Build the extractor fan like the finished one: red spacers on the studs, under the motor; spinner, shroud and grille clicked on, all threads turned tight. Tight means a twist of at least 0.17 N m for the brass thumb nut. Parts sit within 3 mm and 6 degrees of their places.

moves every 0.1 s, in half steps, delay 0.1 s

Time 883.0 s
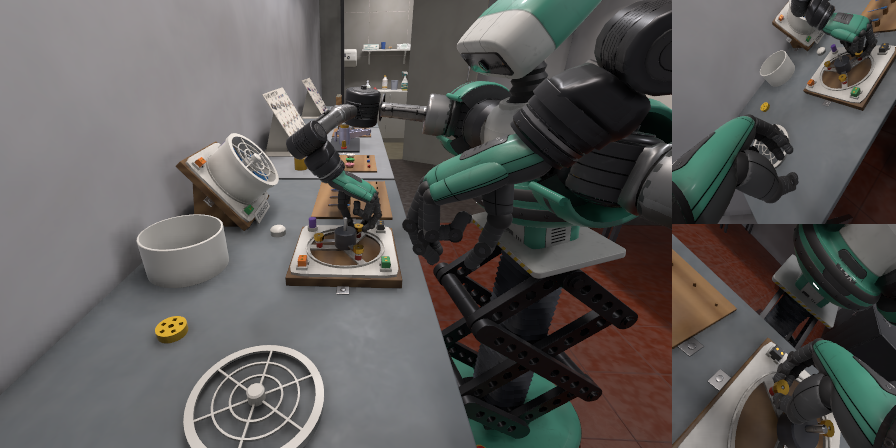C526 R508583422500600500600500506011t512534624i524559625m506562625r490541557l478541551e514527492 L528545329500600500588500452024t515473624i524433625m506434625r490459566l479461560e622534302

R502500496498530499500t507517494r499502499
R502498496500530500500t508520493i498493498m499490496
R502498496500528500500t509522492i497492497m499489495e506494522
R502498496498528499500t511522492
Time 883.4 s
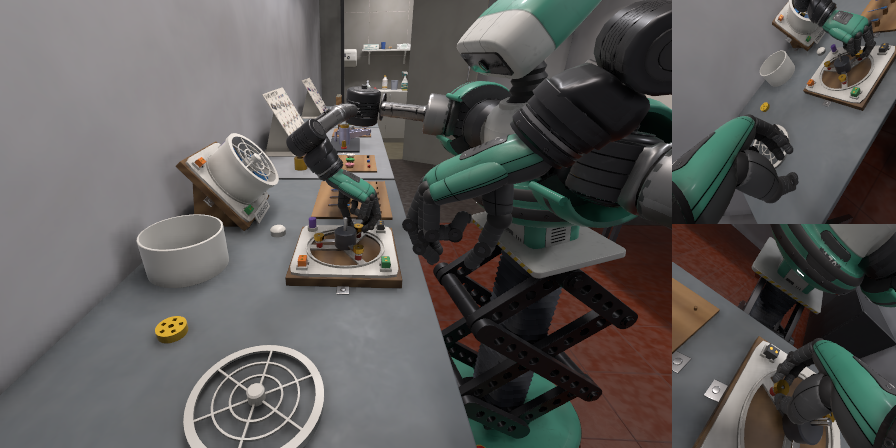C526 R508583422500600500599500487011t510534623i524558625m506562625r490543556l478542551e515527496 L528545329500600500588500452024t515473624i524433625m506434625r490459566l479461560e622534302

R502498494498530499500
R502498494500530500500
R500498494500530500500t514522492m500488495
R500498494498530499500t516523492
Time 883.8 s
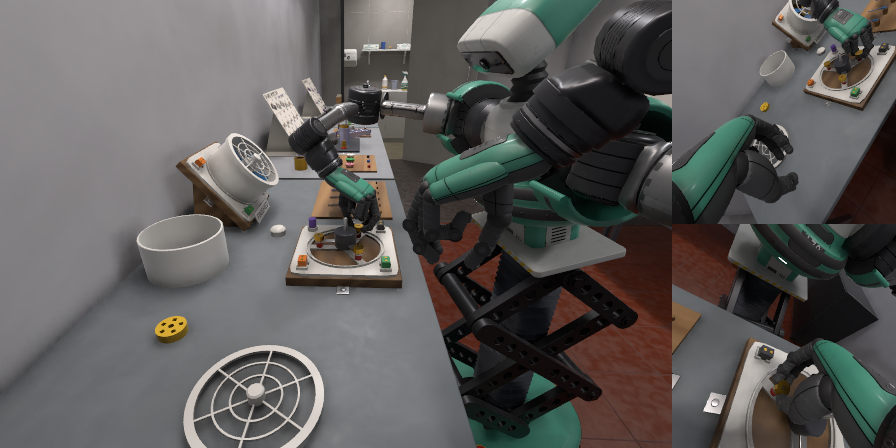C526 R508583422500600501595500468011t508534623i524557624m506563625r489543556l478542551e516527501 L528545329500600500588500452024t515473624i524433625m506434625r490459566l479461560e622534302

R500498494498520499500e506494518
Rt518523491
R499498493499504502500
Rt518521492i498494498m498488495
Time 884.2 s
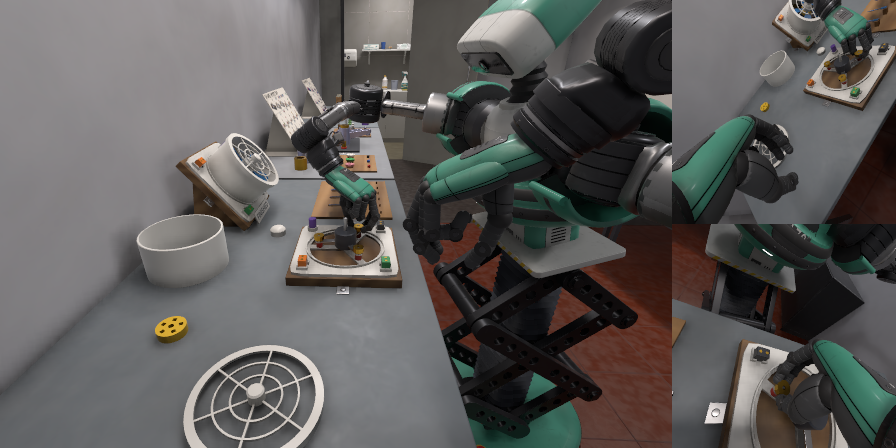C526 R508583422501600500590499457011t508534623i524557624m507563625r489543556l478542551e517526504 L528545329500600500588500452024t515473624i524433625m506434625r490459566l479461560e622534302

hold
R502500496500504500500i497490496
R502500501501512498500t514520492i497488495m500495497
R504500502500520500500t512520493i497487495m501499500
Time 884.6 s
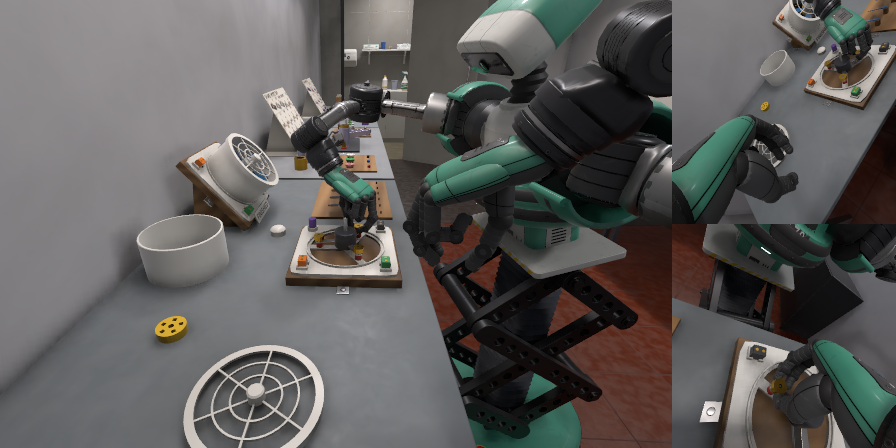C526 R507583421500600500590500455010t513534624i524561625m505557623r489543556l478542551e517526504 L528546328500600500588500452024t515473624i524433625m506434625r490459566l479461560e622534302

R504500502500524500500
R504498502500526500500t514523491i497485495m500496499
R504500502500526500500i497486495
R502500501500526500500t514522491i497487495
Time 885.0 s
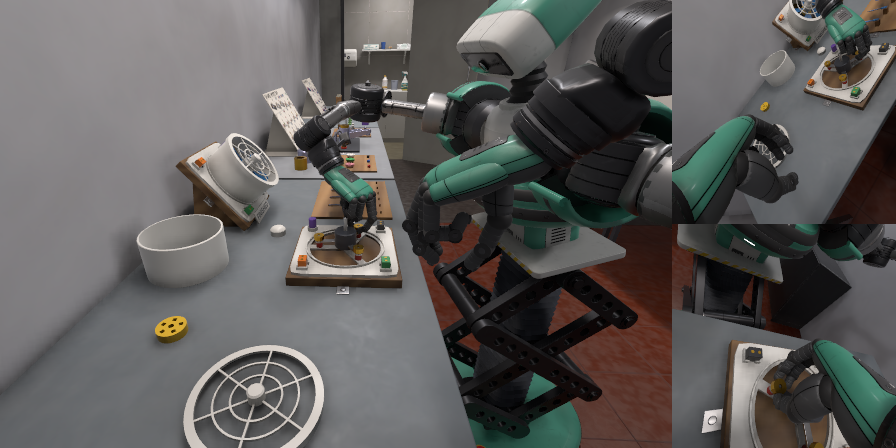C526 R508583421500600500582500443011t512533624i524561625m506558624r489543556l478542551e518526507 L528545329500600500588500452024t515473624i524433625m506434625r490459566l479461560e622534302

R502498501500526500500t513521492i497488495m500496498e511490522
R500498500500524500500t506516495i498491497m500497499
R501500498500516500500t500505498i499497499m500498499
Rt497500500i500501500m500499500
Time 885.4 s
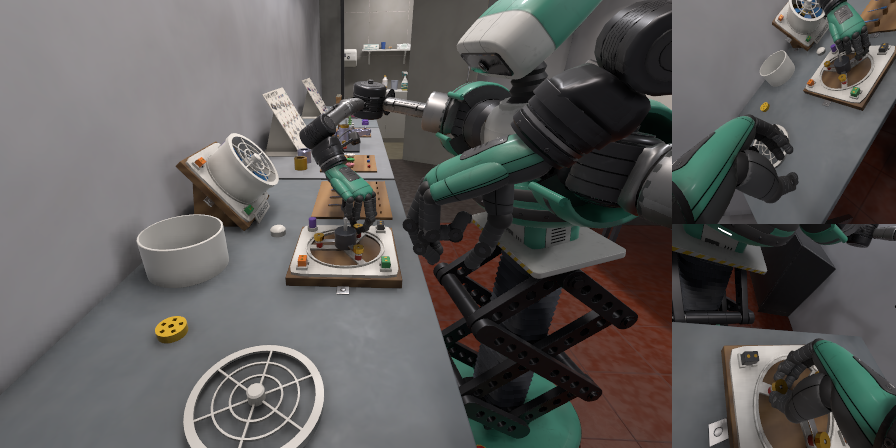C526 R508583422500600500571500430012t518533624i524561625m506560624r489543556l478542551e520525512 L528545329500600500588500452024t515473624i524433625m506434625r490459566l479461560e622535302

Rt498499500i500502500m500500499
Rt499499500i500502500m500502500
R500500500t500499500i500502500m500503500
Rt500496499i500505500m500506500r500499501l500499502
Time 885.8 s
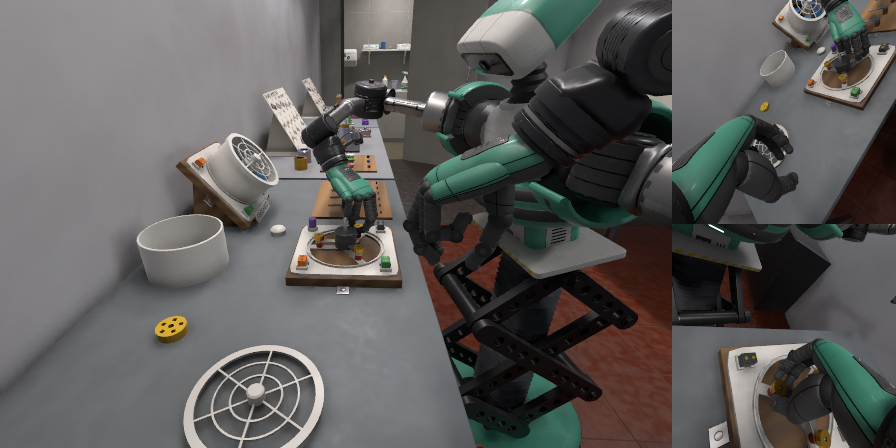C526 R508582421500600500569500428017t516530625i524563625m505561624r489543556l478542551e520525512 L528545329500600500588500452024t515473624i524433625m506434625r490459566l479461560e622535302

Rt499496500i500504500m500505501r500499502l500499504
Rm501504501r500498506l500499504
Rt500499500r500499504l501498508
Rr500499507l501499507
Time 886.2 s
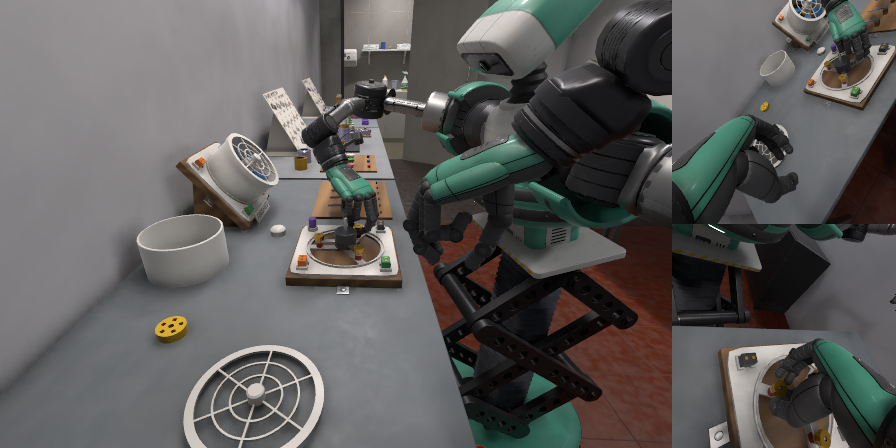C526 R508582421500600499569500428026t515526624i524567625m506566625r490541560l478540554e520525513 L528545329500600500588500452024t515473624i524433625m506434625r490459566l479461560e622535302

Rl500500507
Rr500499503l500500506
Rr500500501
hold
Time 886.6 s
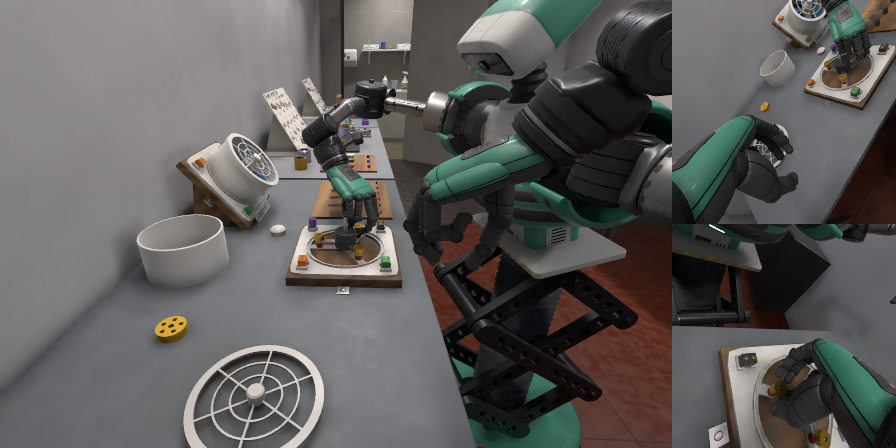C526 R508582421500600499569500428026t515526624i524567625m506567625r490540566l479539563e521525513 L528545329500600500588500452024t515473624i524433625m506434625r490459566l479461560e622535302

Rl501500502
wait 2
R498476499l500501500 L481496503500498500500t500501500m500499500
R500452504501504498500 L459494509500494500500t500502500i500498500m500498500
R505438530501518498500l500500498 L430506517500492500500
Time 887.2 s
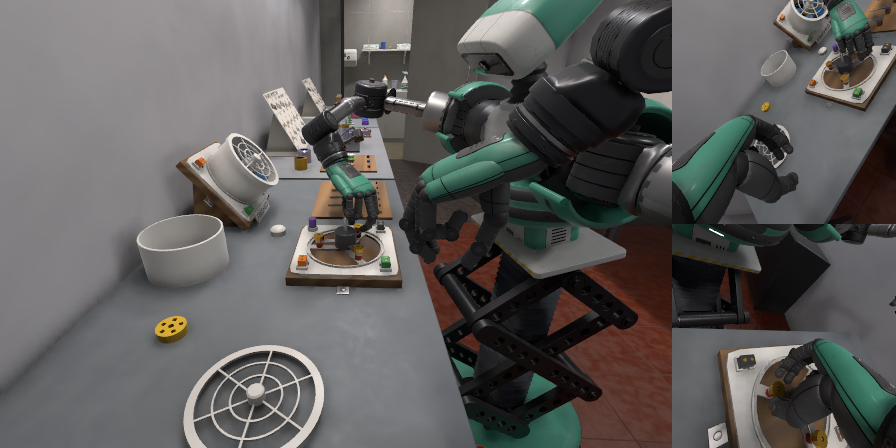C526 R508579421500600499569500428026t515526624i524567625m506567625r490541566l479539564e521524513 L526545329500600500588500453025t515473624i524433625m506433625r490459566l479461560e620534301

R509440562501532498500l500499497e549474574 L411524522500488500500t500503500i500498500m500498500
R513448590500546500500e573478597 L402534527497488501500i499498500m500498500
R517458600500552500500l500500498e593494610 L401536526497486501500t500502500m500497500
R519464605501556498500e606512606 L399538525499486502500t500503500i500497500m500497500
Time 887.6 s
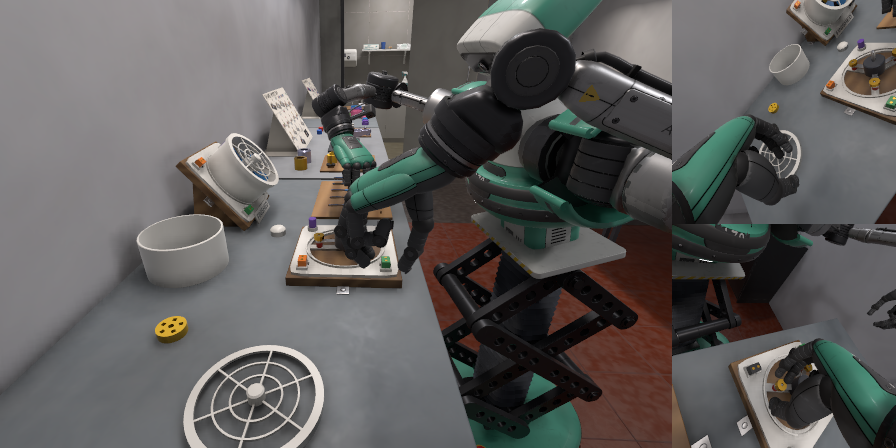C526 R510568435500600499548500412026t515526624i524567625m506567625r490541566l479538561e530519526 L508550334500600500591500460030t515476624i524430625m506431625r490459566l479461560e605532298

R519464605501556498500l500501499e615522595 L397538525499486502500
R519466605501556498500 L397540525499486502500t501503500i500497500m500497500
R519466605501556498500l500500499 L397538525499486502500
R517464606503556499500 L397538525499486502500t500503500i500497500m500497500
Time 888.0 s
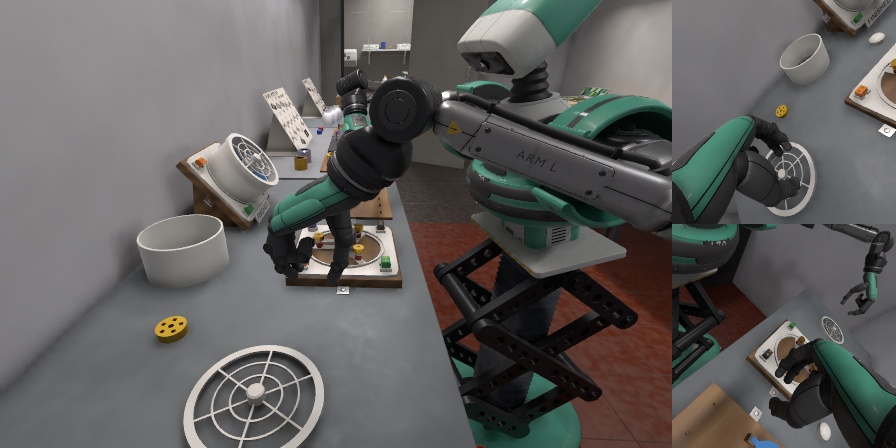C526 R514560457500600499510499400026t515526624i524567625m506567625r490541566l478539560e554524546 L487557339500600500595500469037t515479624i524427625m506427625r490459566l479461560e586533299

R517464606503556499500 L397536525499486502500e411504528
R517464606503556499500 L397538525499486502500t500503500i500497500m500497500e415500534
R517464606503556499500 L397536525499486502500
R519462607503556499500e582552501 L397538525499486502500t500504500i500497500m500497500
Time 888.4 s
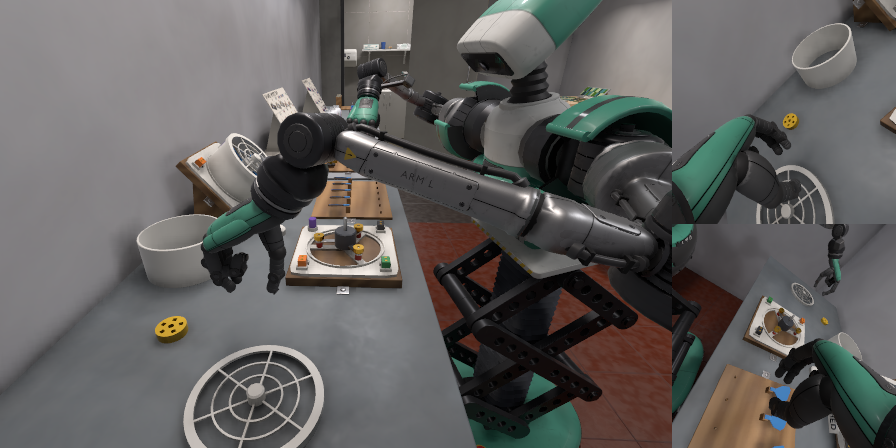C526 R518553478500600499469499405026t515526624i524567625m506567625r490541566l478539560e577536554 L465565344501600500598499478043t515482624i524424625m506424625r490459566l479461560e567534305

R519464607501554498500e567552495 L398540523499486502500t500503500
R516464604500554500500e558544491 L398538523498486504500t500504500i500497500m500497500
R514470597503552499500e542534491 L398538523497486503500t500502500
R512484576503540499500 L407536522499488502500t500503500i500497500m500497500
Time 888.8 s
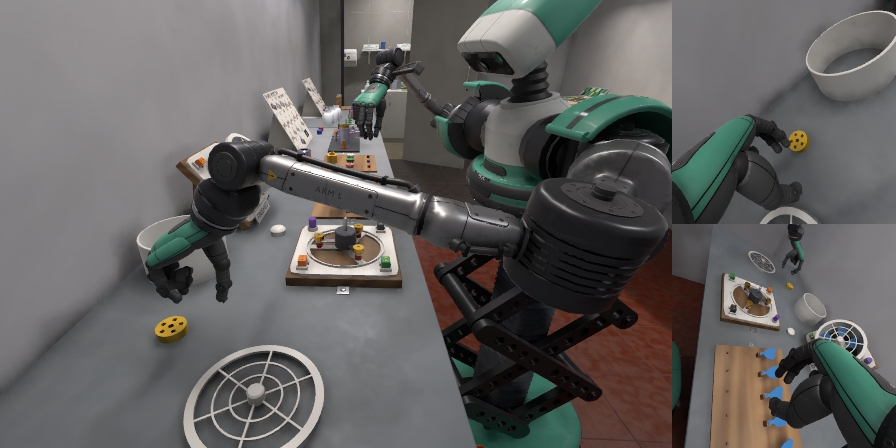C526 R522546500499600498435498424026t515526624i524567625m506567625r490541566l478539560e593547553 L444573350500600501599500487050t515486624i524421625m506421625r490459566l479461560e549536316

R509502551501526498500 L421544517499490502500
R503506525503512499500 L451542510m500499500
L481540503
R500500500 L497524497499498502500
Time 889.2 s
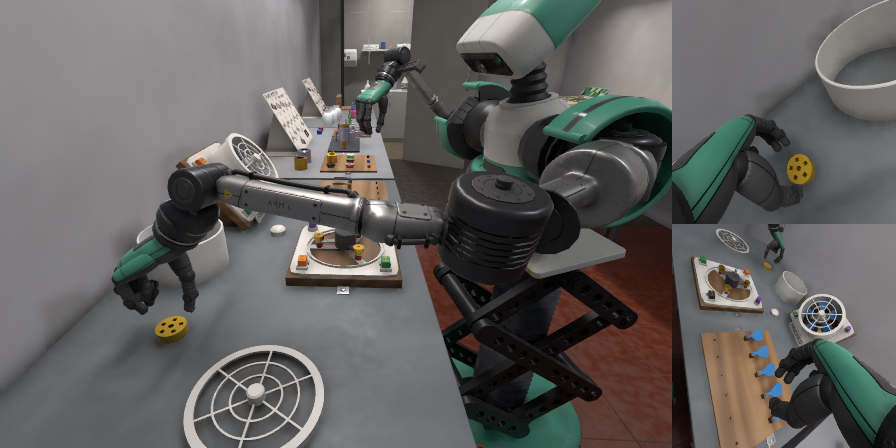C526 R523546509500600499423499436026t515526624i524567625m506567625r490541566l478539560e599551551 L431581353500600500600500493054t515488624i524419625m506419625r490459566l479461560e537538330

hold
R499500502500500500500
R499500502 L500500500
hold
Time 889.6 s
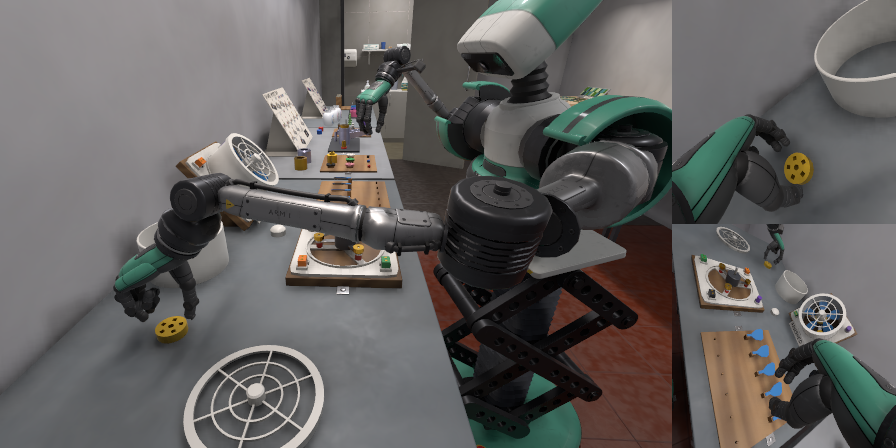C526 R523546509500600500423500436026t515526624i524567625m506567625r490541566l478539560e599551552 L431584353500600500600500494054t515488624i524419625m506419625r490459566l479461560e537540331

hold
R501498498
hold
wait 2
L500512500
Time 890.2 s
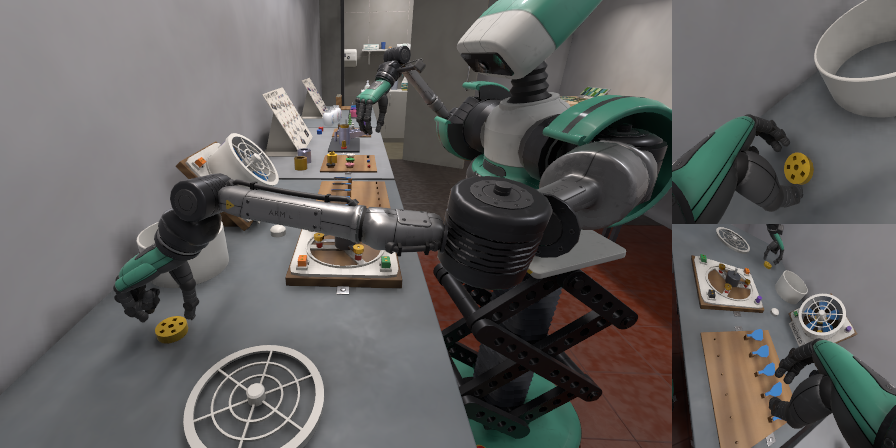C526 R524545509500600500423500436026t515526624i524567625m506567625r490541566l478539560e599551552 L431584353500600500600500494054t515488624i524419625m506419625r490459566l479461560e537540331

L500526500
L500534500
L502532501t500497500i500503500m500503500
L502520501t500494500i500505500m500505500
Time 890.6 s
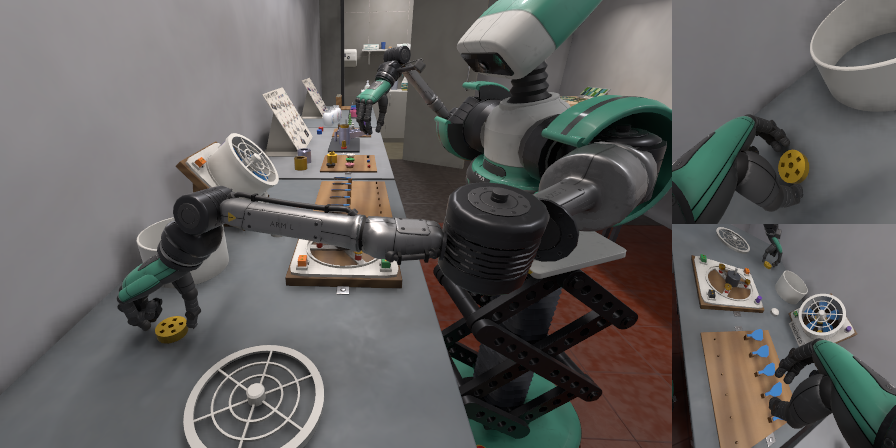C526 R523545509500600500423500436026t515526624i524567625m506567625r490541566l478539560e599551552 L431589353500600500600500494054t515488624i524419625m506419625r490459566l479461560e537542331

Li500505500m500505500
Lt500496500i500505500m500505500
Lt501500500i500501500m500501500
Lt501494499i500503499m500503499l500500499
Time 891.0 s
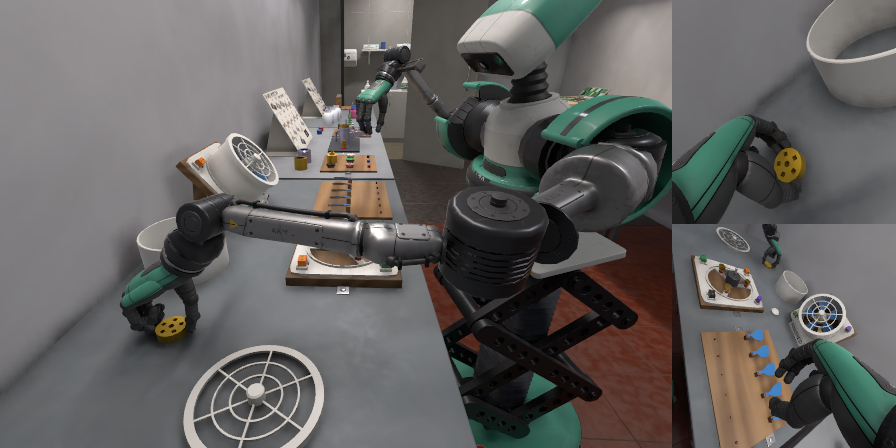C526 R524545509500600500423500436026t515526624i524567625m506567625r490541566l478539560e599551552 L431590353500600500600500494043t515482624i524425625m506425625r490459566l479461560e537543331

Lt501486498i499506499m500506498r500500497l500500497
Lt501480496i499510498m500509497l501500497
L500498500r500500497
L500490500t501481496i499511499m500511498r500500497l501499497
